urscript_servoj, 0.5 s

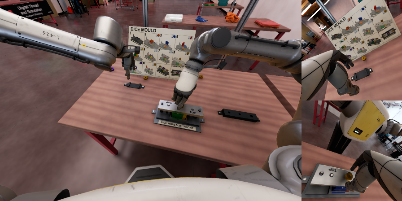R joints 72 72 -53 132 134 -79 -64, 398 -177 111, 0 0 -100, -76 65 0, 24, tips 14 23 134, 16 79 136, 6 47 80, -11 44 71. L joints 109 55 -99 127 64 -63 95, 603 51 152, 0 0 -100, -99 17 0, 63, tips 12 -11 134, 26 -91 136, 7 -91 135, -11 -44 71. Torso joints 632. Base. Camera 132 -9 467, 64 -7 -77, -10 -99 0
servoj([1.2585, 1.2606, -0.9285, 2.3101, 2.3406, -1.3829, -1.1178]) # right
rq_move(197) # right
set_thumb([0.014, 0.023, 0.134]) # right
set_index([0.016, 0.079, 0.136]) # right
set_middle([0.006, 0.047, 0.080]) # right
set_ring([-0.011, 0.044, 0.071]) # right
servoj([1.9044, 0.9622, -1.7348, 2.2114, 1.1104, -1.1028, 1.6616]) # left
rq_move(99) # left
set_thumb([0.012, -0.011, 0.134]) # left
set_index([0.026, -0.091, 0.136]) # left
set_middle([0.007, -0.091, 0.135]) # left
set_ring([-0.011, -0.044, 0.071]) # left
set_torso([0.632])
set_base([0.000, 0.000, 0.0000])

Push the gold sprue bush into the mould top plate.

servoj([1.2876, 1.2759, -0.9309, 2.2499, 2.3791, -1.4284, -1.1606]) # right
rq_move(194) # right
set_thumb([0.014, 0.022, 0.134]) # right
set_middle([0.006, 0.047, 0.079]) # right
set_ring([-0.011, 0.044, 0.070]) # right
servoj([1.9036, 0.9619, -1.7351, 2.2113, 1.1094, -1.1026, 1.6620]) # left
rq_move(98) # left
set_index([0.026, -0.090, 0.136]) # left
set_base([0.000, 0.000, 0.0003])
